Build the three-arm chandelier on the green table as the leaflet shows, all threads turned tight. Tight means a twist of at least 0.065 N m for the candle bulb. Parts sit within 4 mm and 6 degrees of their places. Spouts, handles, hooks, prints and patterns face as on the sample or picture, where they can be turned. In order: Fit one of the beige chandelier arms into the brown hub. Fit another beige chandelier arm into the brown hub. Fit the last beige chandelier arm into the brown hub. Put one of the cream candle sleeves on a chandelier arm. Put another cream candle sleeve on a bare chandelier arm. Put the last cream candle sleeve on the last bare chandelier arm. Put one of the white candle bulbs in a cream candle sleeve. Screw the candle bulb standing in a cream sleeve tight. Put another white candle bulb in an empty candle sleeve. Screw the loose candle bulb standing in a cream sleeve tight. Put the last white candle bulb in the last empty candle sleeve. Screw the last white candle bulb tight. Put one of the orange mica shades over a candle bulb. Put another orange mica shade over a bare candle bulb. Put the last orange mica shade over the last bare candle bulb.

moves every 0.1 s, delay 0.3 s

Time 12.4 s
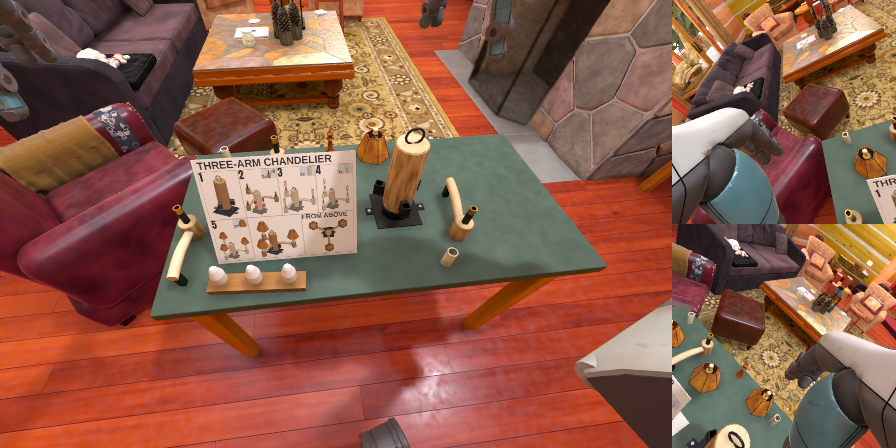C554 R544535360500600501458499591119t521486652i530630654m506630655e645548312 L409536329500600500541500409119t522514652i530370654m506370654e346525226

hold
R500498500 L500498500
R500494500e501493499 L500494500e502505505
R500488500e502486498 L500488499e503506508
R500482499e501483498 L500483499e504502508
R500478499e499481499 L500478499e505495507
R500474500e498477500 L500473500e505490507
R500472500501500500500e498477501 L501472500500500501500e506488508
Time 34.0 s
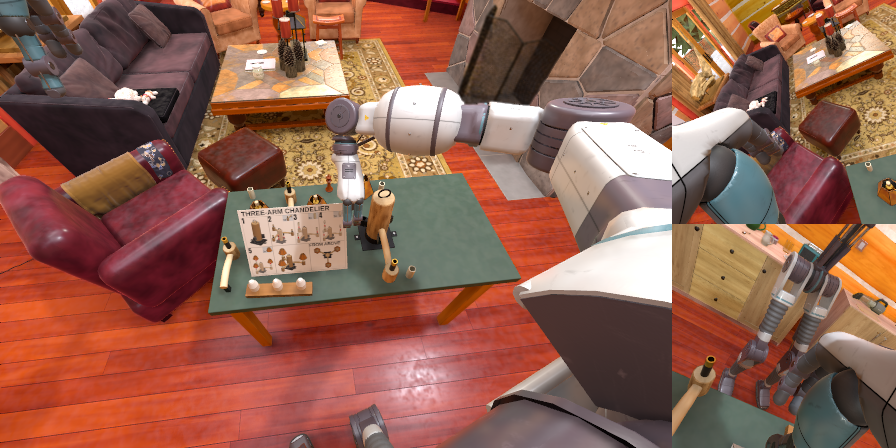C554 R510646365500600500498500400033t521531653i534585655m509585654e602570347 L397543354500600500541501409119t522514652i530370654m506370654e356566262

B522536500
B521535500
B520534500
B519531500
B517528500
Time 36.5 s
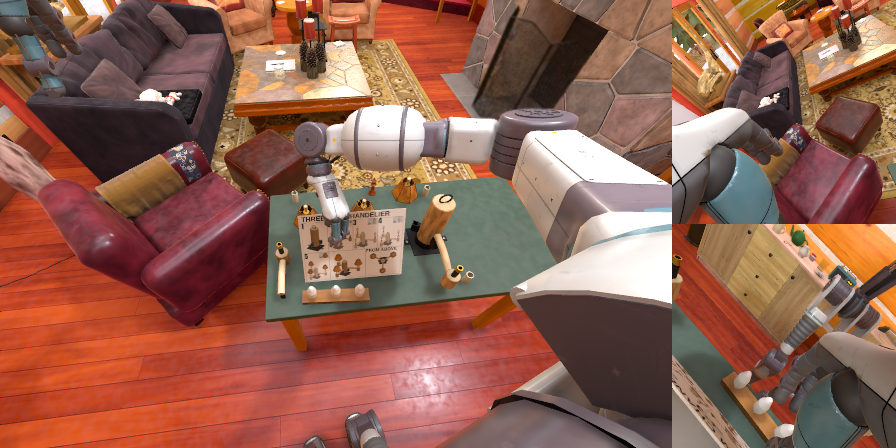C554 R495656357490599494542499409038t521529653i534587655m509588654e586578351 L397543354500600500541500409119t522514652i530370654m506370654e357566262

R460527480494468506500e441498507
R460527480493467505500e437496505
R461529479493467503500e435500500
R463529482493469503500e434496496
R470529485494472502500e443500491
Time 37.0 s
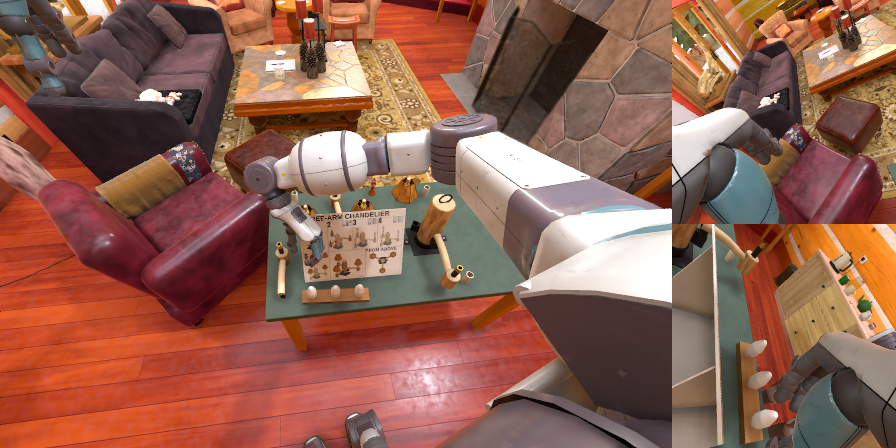C554 R472672344487596474590499455038t521529653i534587655m509588654e550583355 L397543354500600500541500409119t522514652i530370654m506370654e357566262

R477526489495477501500e456506488
R487523492497485501500
R495518497499492501500
R500509500500496501500
hold
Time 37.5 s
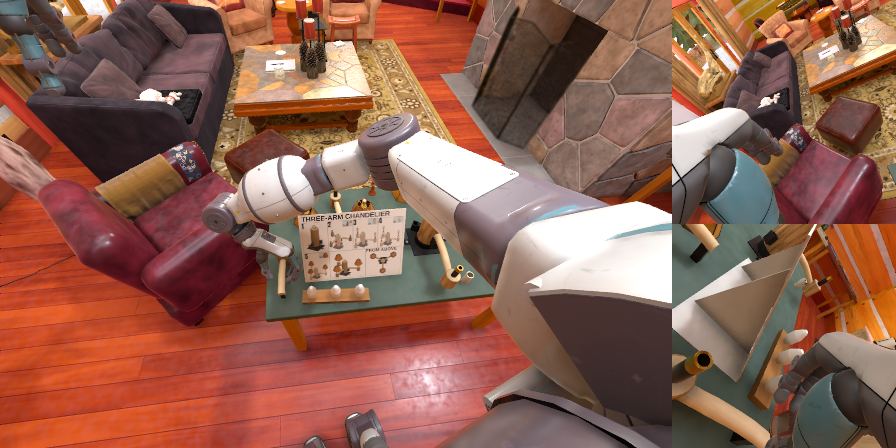C554 R456687336503591459600499505038t521529653i534587655m509588654e523585350 L397544354500600500541500409119t522514652i530370654m506370654e357566262

R500500500
hold
R500501500t500501500i500499500m500499500
R501508500t500505500i500495500m500495500
R503515500501501499500t500508500i500492500m500492500
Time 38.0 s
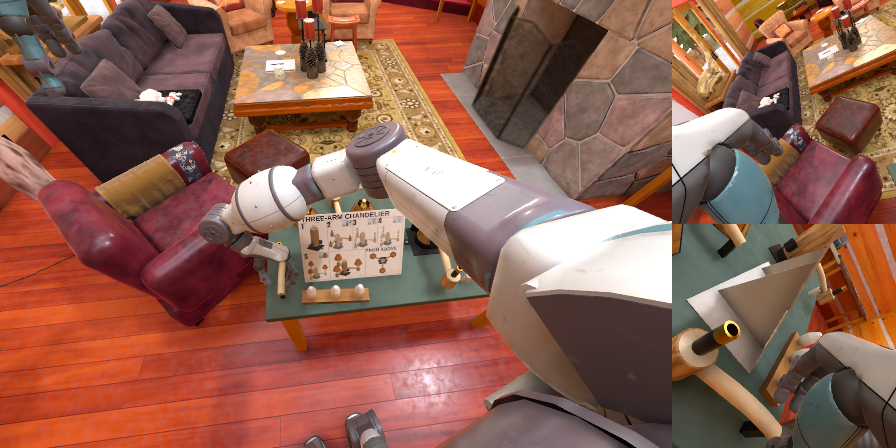C554 R456690335504591458599500511038t521529653i534587655m509588654e522586349 L397543354500600500541500409119t522514652i530370654m506370654e357566262

R502517500t500510500i500490500m500490500
R500514500t500510500i500489500m500490500
R500509500t500508500i500499500m500495500
Rt500497500i500502499m500496500
Rt502512496i499491497m500495497
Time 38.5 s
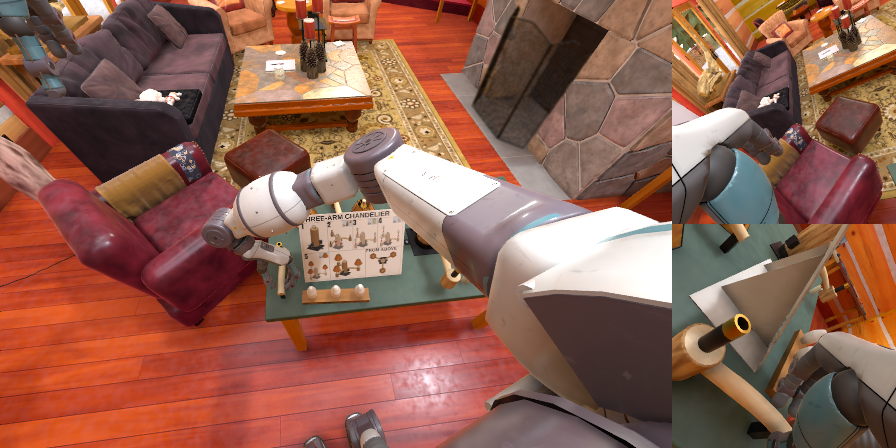C554 R456696336505591459600499510020t521538653i534578655m509578654e520589347 L397543354500600500541500409119t522514652i530370654m506370654e357566262

Rt504526490i498483495m499489494
Rt506538484i497480493m499485492
hold
Rt506536485
hold
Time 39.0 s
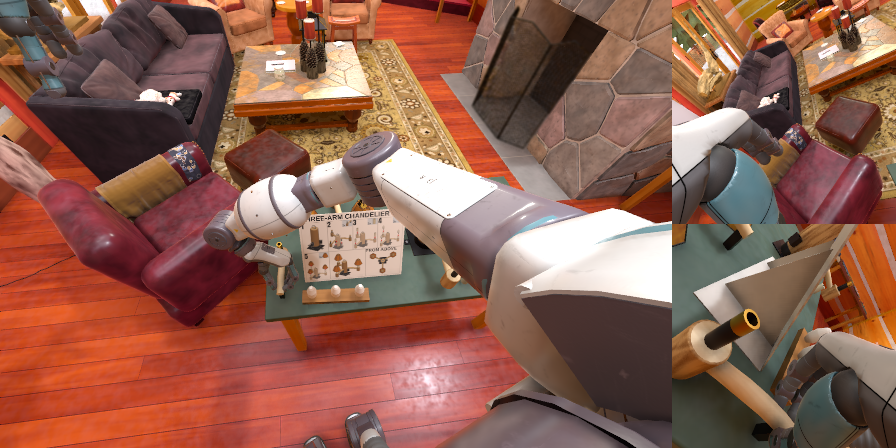C554 R456697335504591459600499510014t520540652i534576654m508574653e520590347 L397543354500600500541500409119t522514652i530370654m506370654e357566262

hold
R500493500
R500485500
R499476501
R500470500e503475511
R500460500e501464515
R499453501e503461515
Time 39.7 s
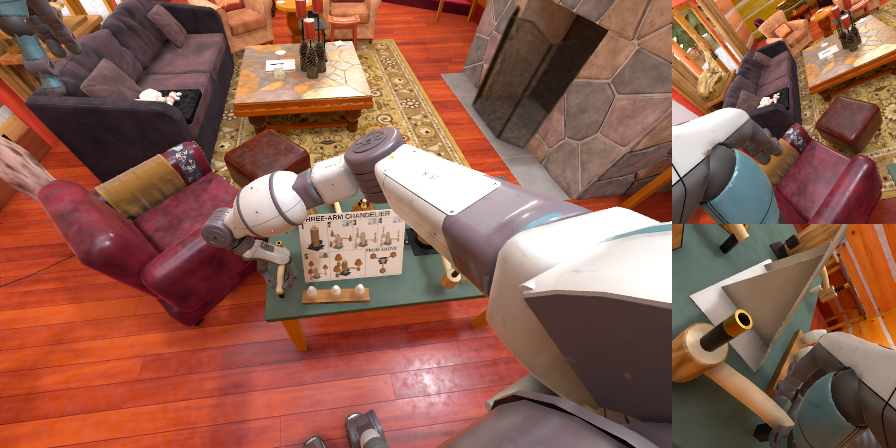C554 R456692335504591459600500510014t521540652i534576654m509574653e522587349 L397543354500600500541500409119t522514652i530370654m506370654e357566262

R499449501500499500500e501456514
R500447501500500500500e503456513
R501446503500502500500e504453512
R503448505500504499500e505453510
R505449513500505500500e512459509
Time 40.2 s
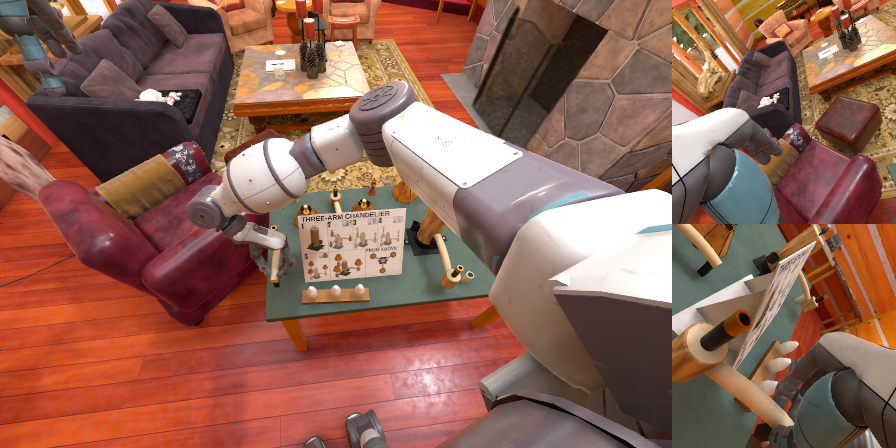C554 R456667336504591460600500510014t521540652i534576654m509574653e524566357 L397543354500600500541501409119t522514652i530370654m506370654e357566262

R509451521499506500500e518465507
R513457528499507499500e517460506
R515460534500507499500e517460505
R517465537500506500500e521471504
R519469539500506500500
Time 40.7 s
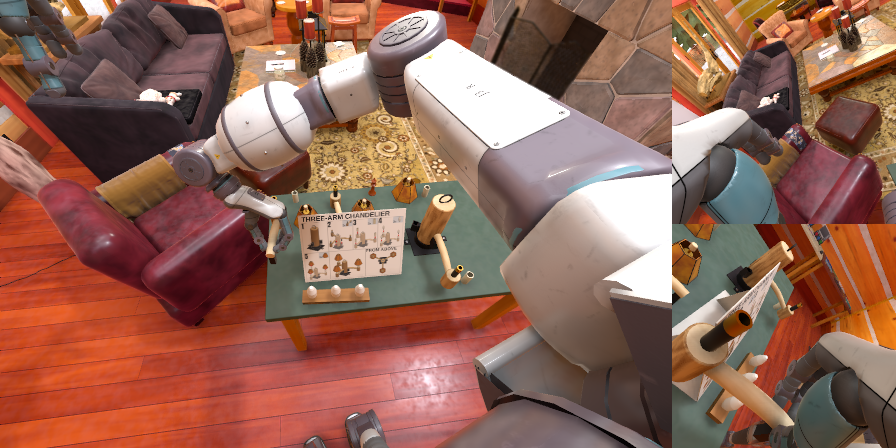C554 R460641343500591459600500500014t521540652i534576654m509574653e530543361 L397543354500600500541501409119t522514652i530370654m506370654e357566262

R520472541501507500500
R522476542501506499500i496480492m499486494e517479500
R524478542501506499500e513474499
R525479543501506500500e515479499
R527483542501507500500e518489500
